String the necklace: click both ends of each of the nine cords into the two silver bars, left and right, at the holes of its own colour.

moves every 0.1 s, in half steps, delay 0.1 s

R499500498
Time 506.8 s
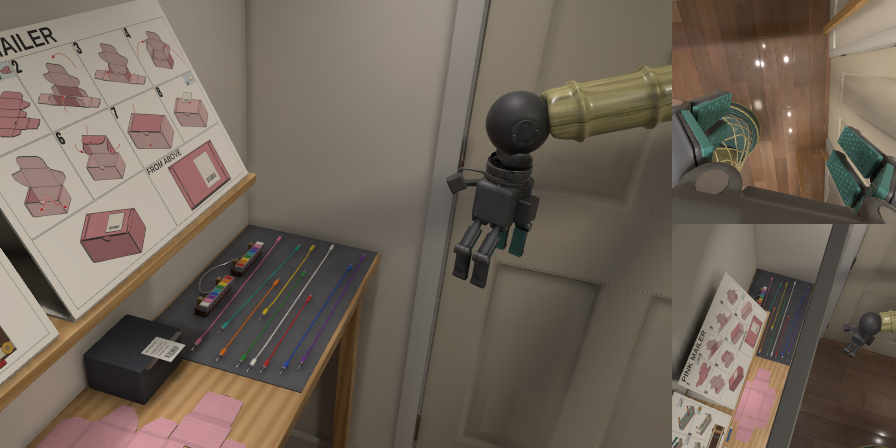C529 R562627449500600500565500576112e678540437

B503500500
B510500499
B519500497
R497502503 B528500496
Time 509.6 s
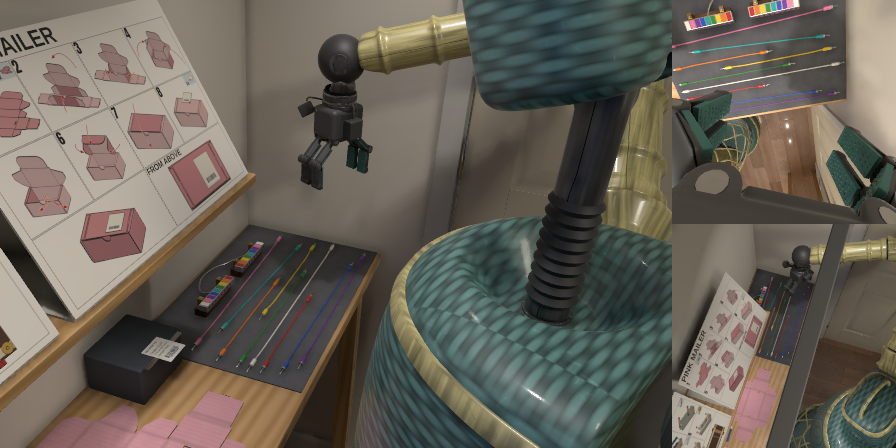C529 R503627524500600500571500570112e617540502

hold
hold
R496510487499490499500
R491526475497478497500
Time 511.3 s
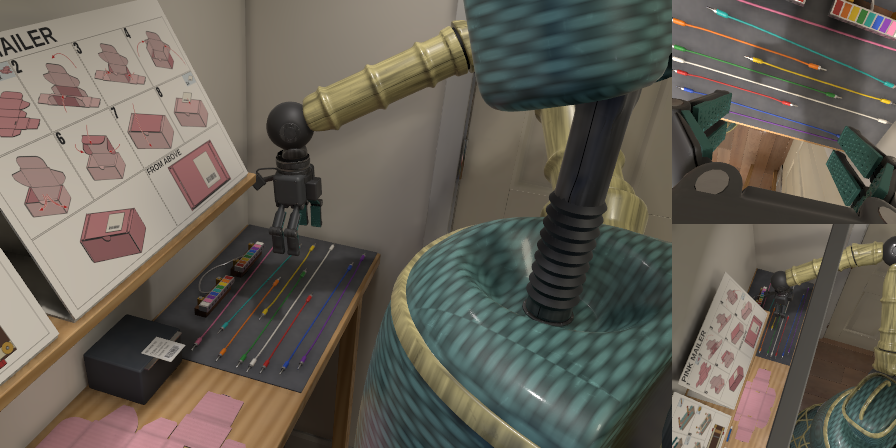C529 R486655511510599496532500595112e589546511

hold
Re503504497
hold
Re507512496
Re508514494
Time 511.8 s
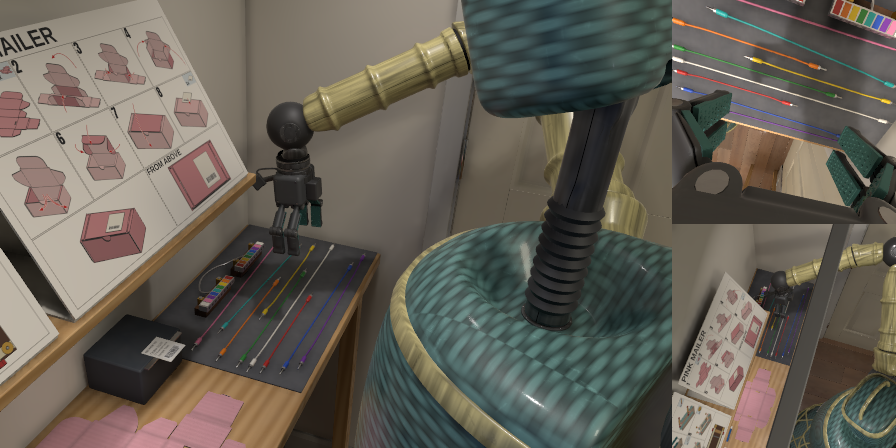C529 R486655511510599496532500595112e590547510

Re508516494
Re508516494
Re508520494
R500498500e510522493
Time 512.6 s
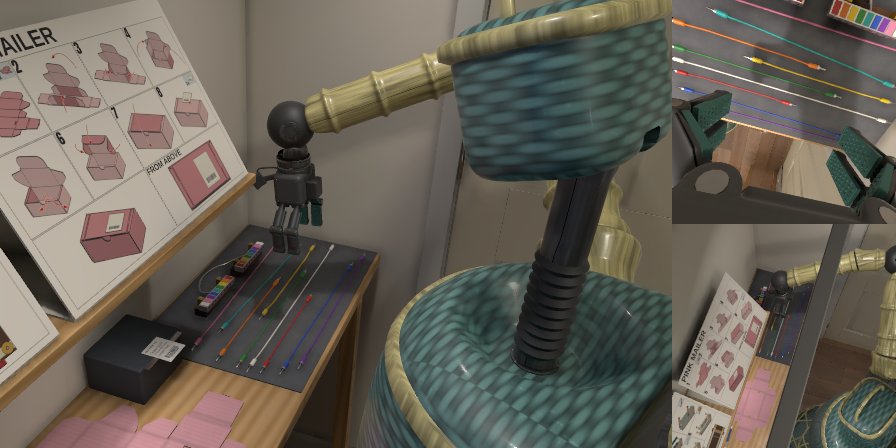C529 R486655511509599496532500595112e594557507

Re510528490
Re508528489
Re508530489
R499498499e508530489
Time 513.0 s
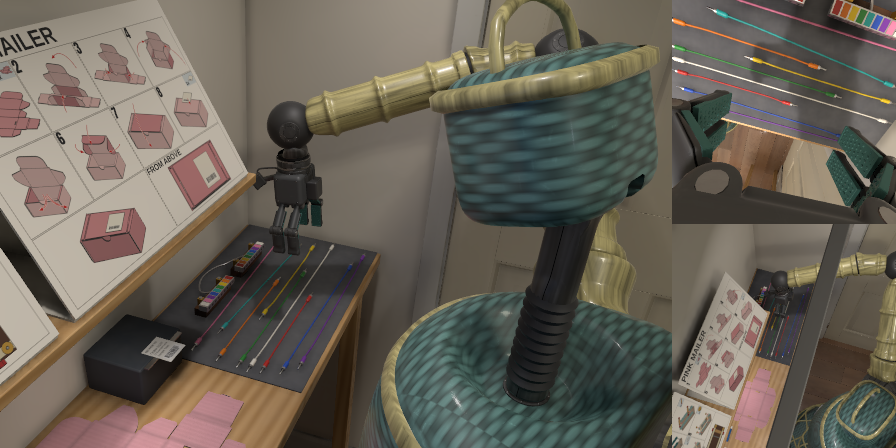C529 R486655511509599497532500595112e596563505

Re507532490
Re507530490
Re507528490
Re507528490
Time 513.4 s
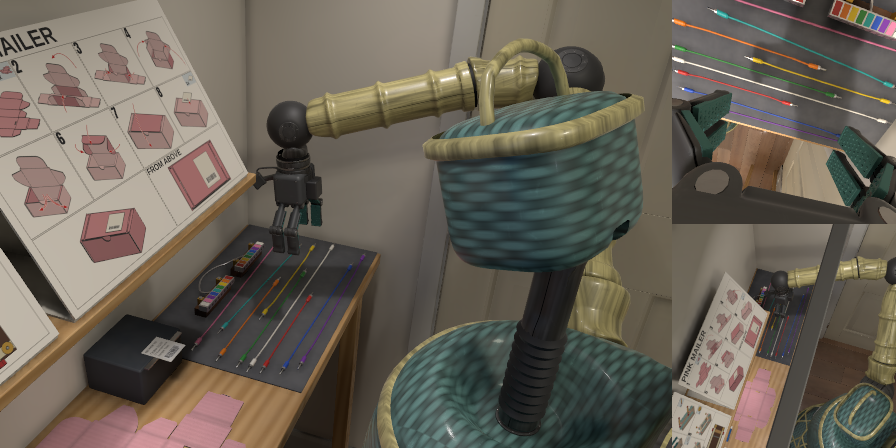C529 R486655511509599497532500595112e597570503

Re506530491
Re506530491
Re504528490
R500500497e504528490
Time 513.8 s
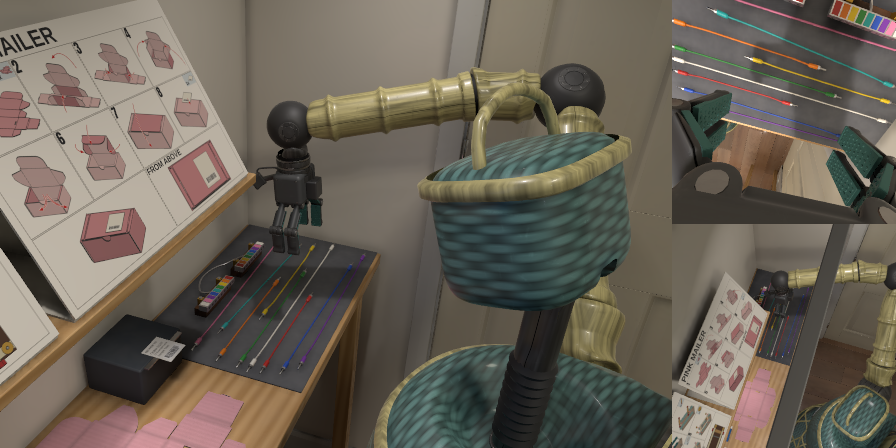C529 R486655511510599496533500595112e598576501

Re504530490
R500500500e503528491
Re503524491
Re501518493
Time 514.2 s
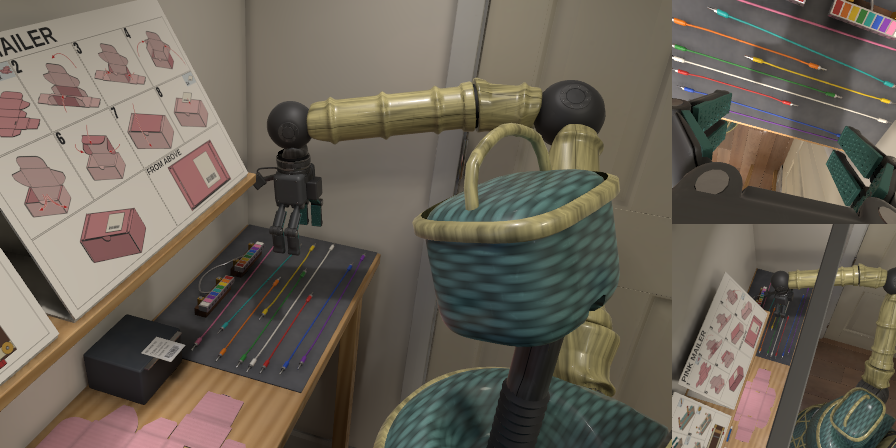C529 R486655511509599496532500595112e599582499

Re501516496
R499502499e500512497
Re500510497
hold
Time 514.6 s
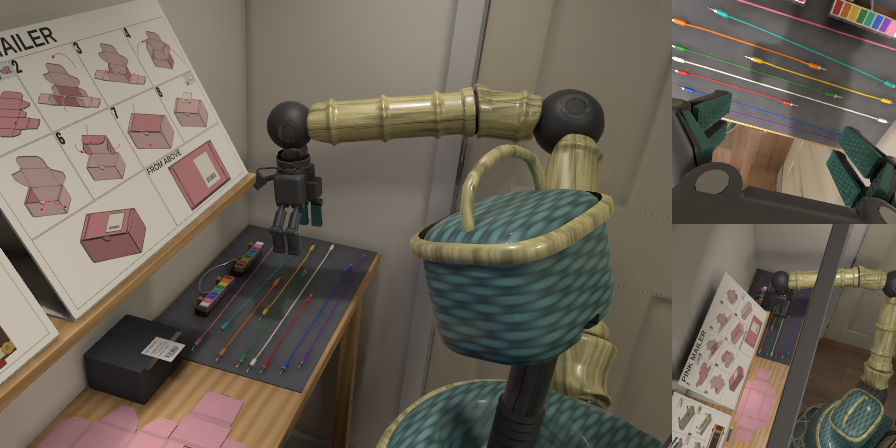C529 R486655511510599496533500595112e599585498

Re501506499
hold
hold
hold
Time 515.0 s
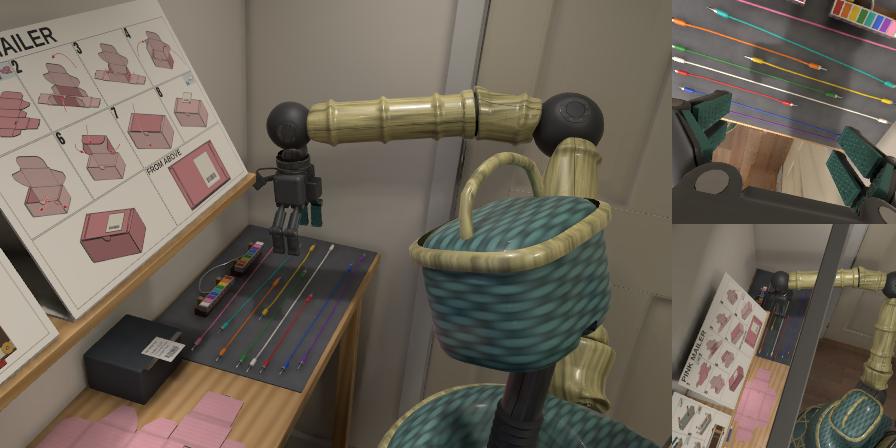C529 R486655511510599496533500595112e599586498

hold
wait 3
Re501506499
hold
R500498500e503510494
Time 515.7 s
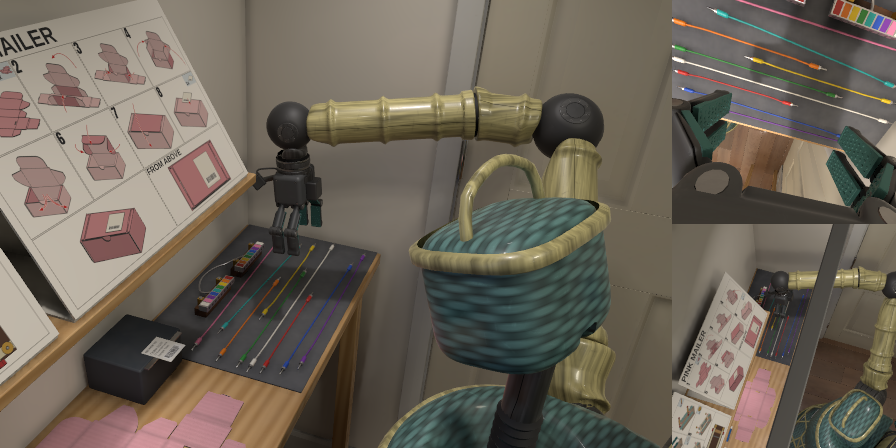C529 R486655511510599496533500595112e599587498

Re501514493
Re501518493
Re501518493
Re501520493
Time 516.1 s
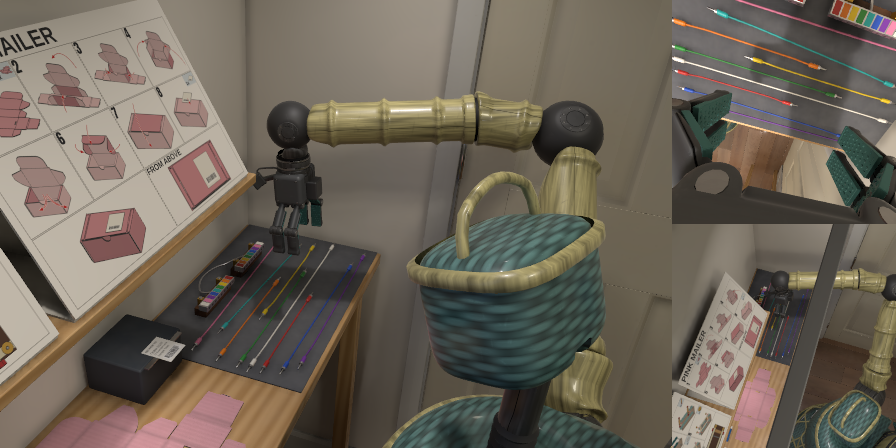C529 R486655511509599496533500595112e599589496

Re501524493
Re501524493
Re500526492
Re500528489
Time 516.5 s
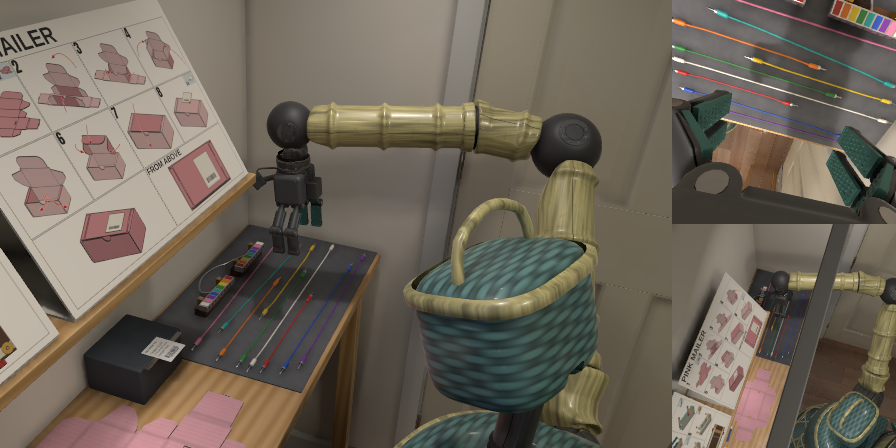C529 R486655511510599496533500595112e599594495

Re500530489
Re498530490
Re498530490
R499498499e497530489
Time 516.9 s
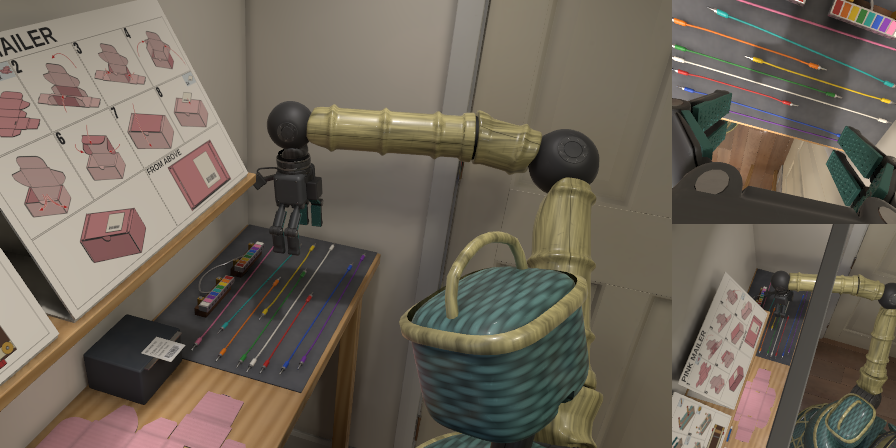C529 R486655511509599496533500595112e599601493

Re497530489
Re497530489
R501500499e497530489
Re497530489
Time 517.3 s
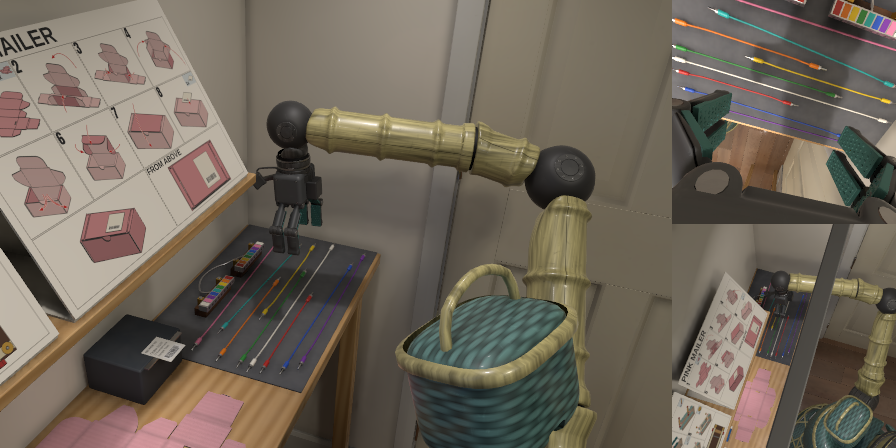C529 R486655511509599496533500594112e598609490

Re494530489
Re493530490
R499500499e493530490
Re493530490
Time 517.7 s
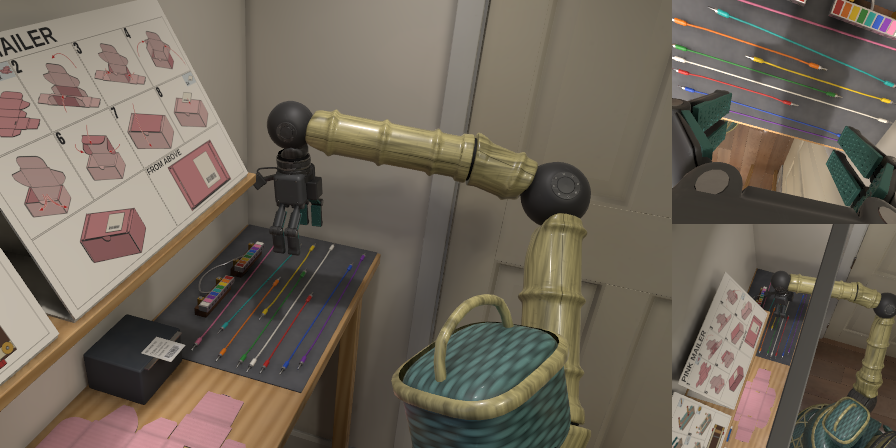C529 R486655511510599496533500595112e597616488

Re493530490
Re493530490
Re491530489
R499502499e493528490
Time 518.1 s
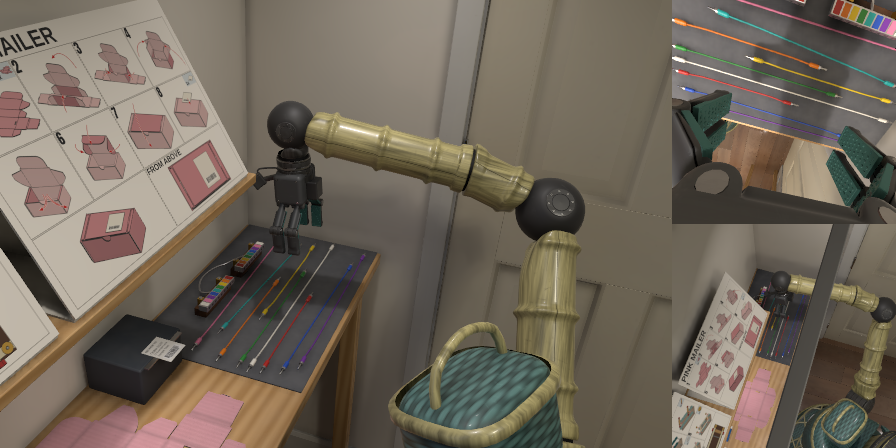C529 R486655511510599496533500594112e595622485

Re494522492
Re496518493
Re496516496
hold
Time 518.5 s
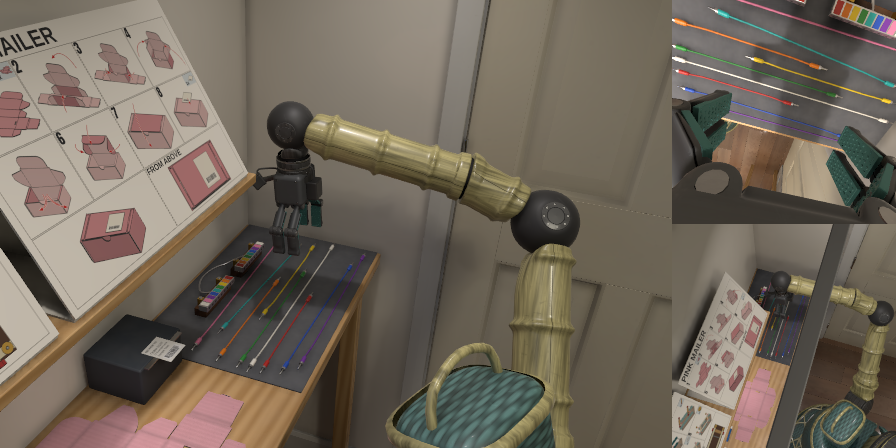C529 R486655511510599496533500594112e594627484

Re499508496
hold
R500502500
hold
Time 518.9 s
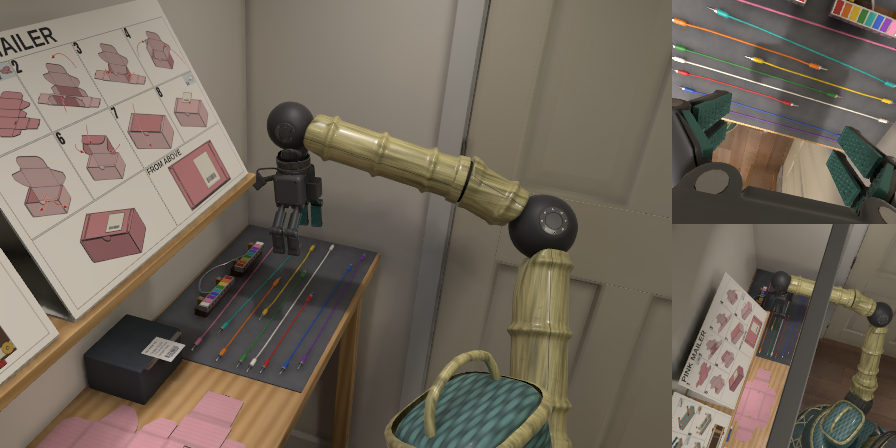C529 R486655511510599496533500594112e593627483

hold
R499502501499500501500
R496498507490498504500
R487500519477498509500
R461518540462498513500
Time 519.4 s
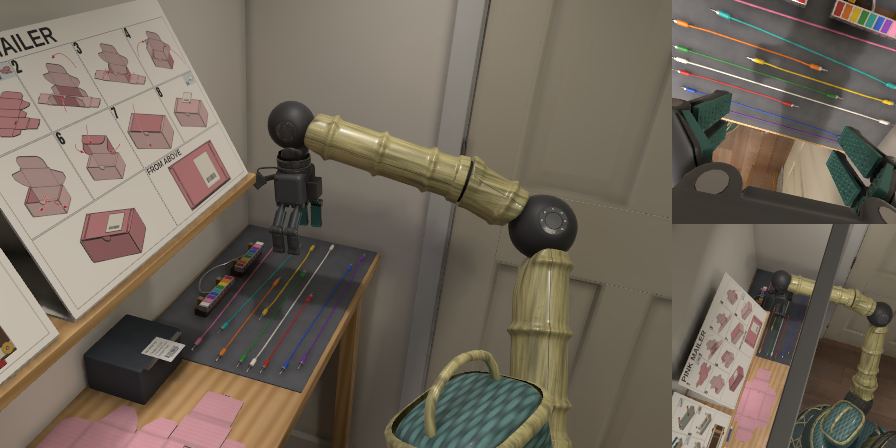C529 R486655511508599494532503595112e593628484

R436538557451498516500e434566567
R420552564445498516500e419580574
R423552562448498516500
R437542547458500515500
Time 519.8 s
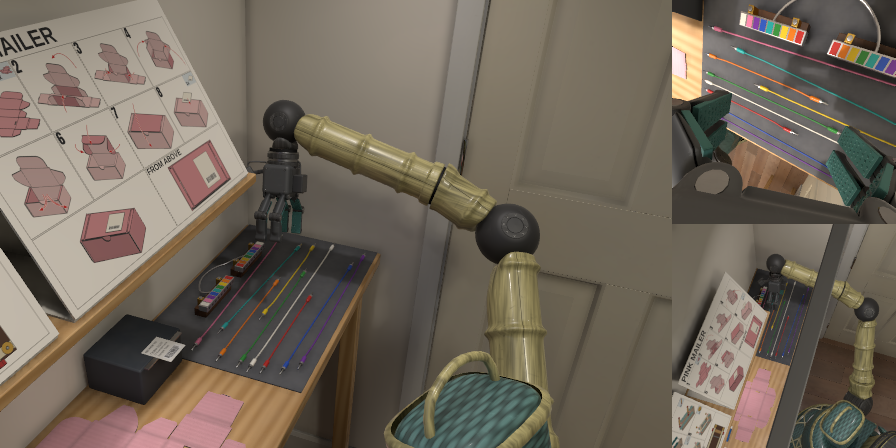C529 R472663524497590456528543586112e576645500

R456532533469500512500
R479516516483500509500
R492504503494500503500
R500496497
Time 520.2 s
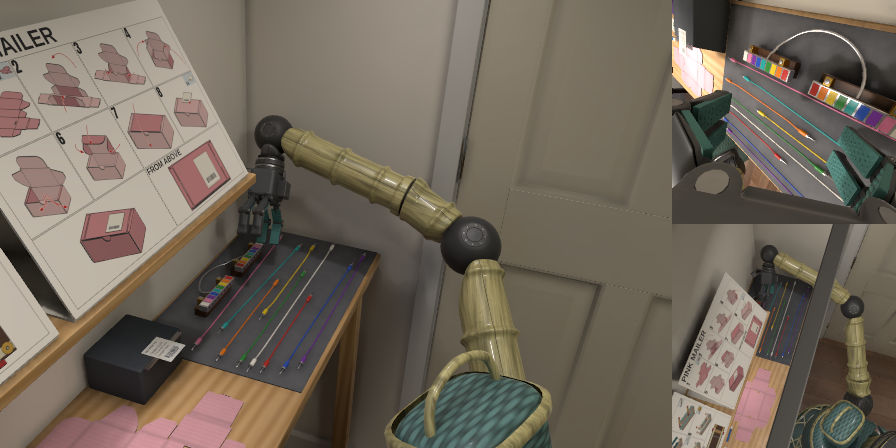C529 R464669530491579439524561576112e569652505

hold
hold
R501500499501502499500
R501500496501504496500
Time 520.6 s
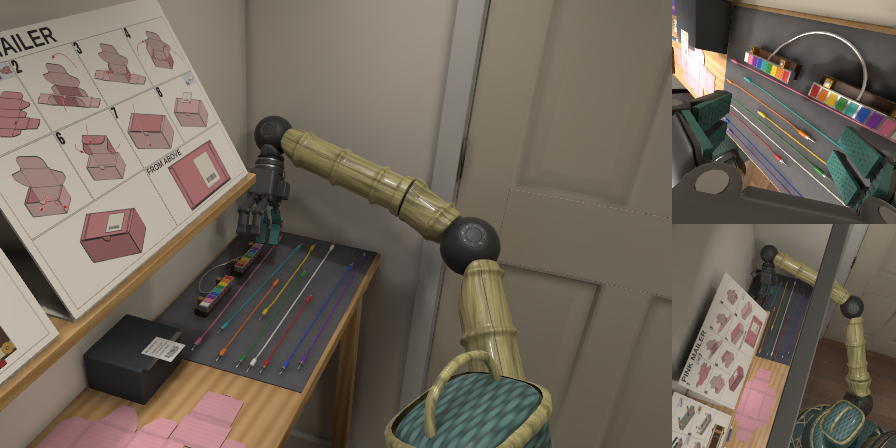C529 R464669530491579440524561576112e569651505

R503498494503508494500
R504498490504512490500e511494497
R507500487504516487500e516494496
R508502486507520484500e518488493
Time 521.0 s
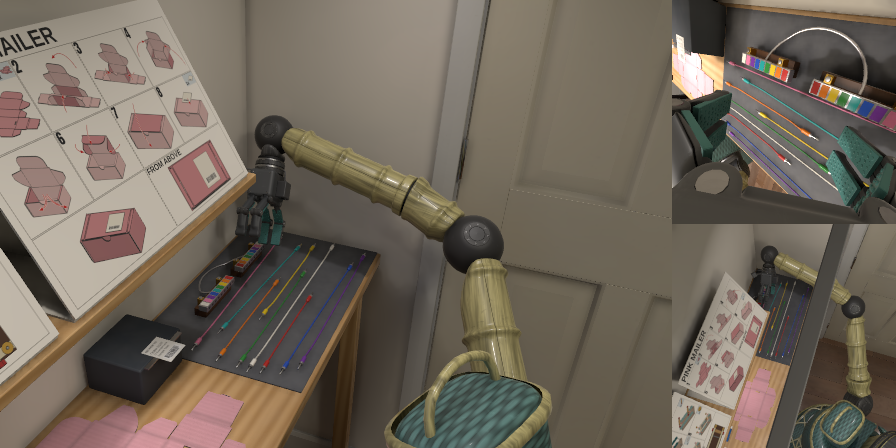C529 R465668529492581442533557575112e572650504

R511500483507524482500e521484490
R513500479508528480500e525480488
R514504480510532479500e528480486
R518502479510534479500e532480484
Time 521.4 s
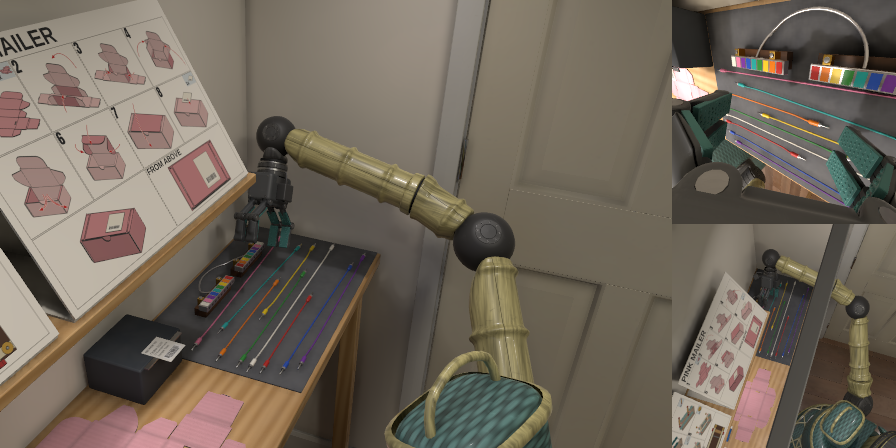C529 R467669525493585448555547569112e577646501

R520504477511538477500e534480483
R521506476511540477500e537478483
R522508474511542477500e538478481
R524508473513544479500e538478481
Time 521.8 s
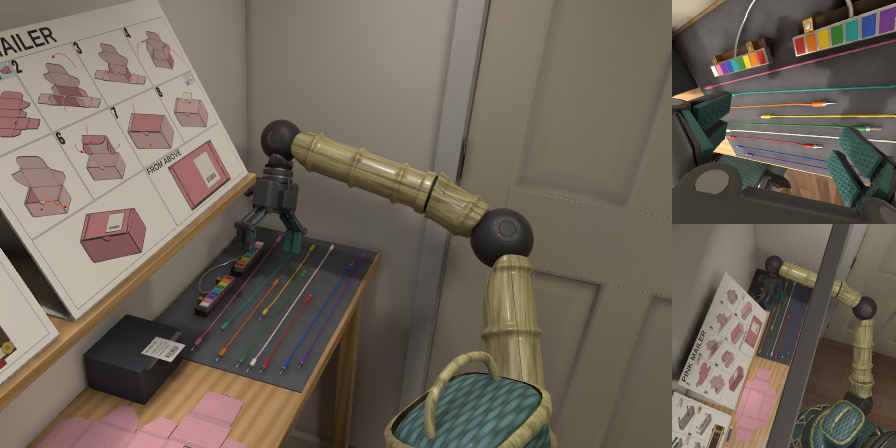C529 R472671520494590457580530552112e585641498

R525510474513544479500e539480480
R525510474513546481500e539480480
R527512476513546484500e541484478
R527512476513544484500e538484478
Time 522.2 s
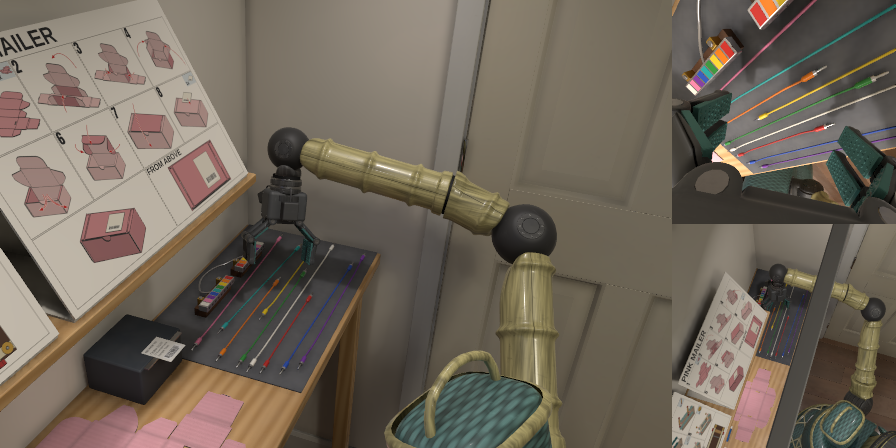C529 R477673514495595469596513523112e594637493

R525514477511542486500e537486480
R525514477511540489500e535486481
R525514480511540491500e535490481
R522512480510536493500e532490484
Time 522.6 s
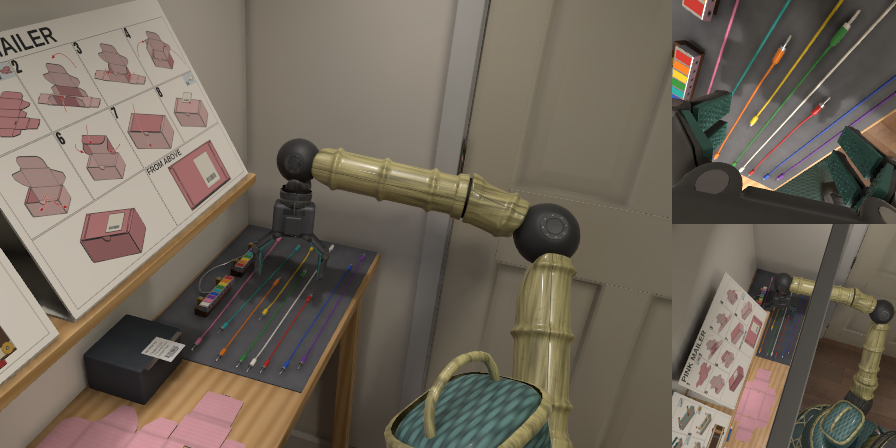C529 R483676509495598479600503492112e602634489

R521512481507532493500e528492486
R518510484507528496500e525492486
R515510487506526497500e521496487
R513508487506520497500e518496490
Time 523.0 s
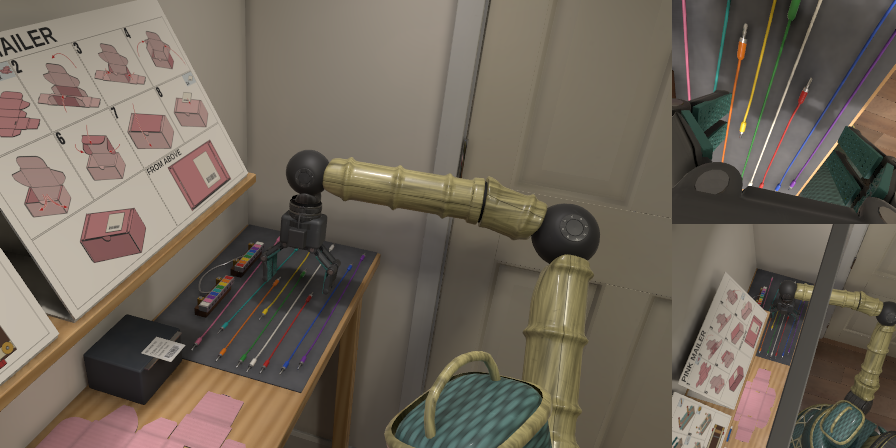C529 R488679506495599486595500468112e608633485

R510508490504516499500e513496493
R507504493501512499500e510498496
R506502497501506499500
R501502499
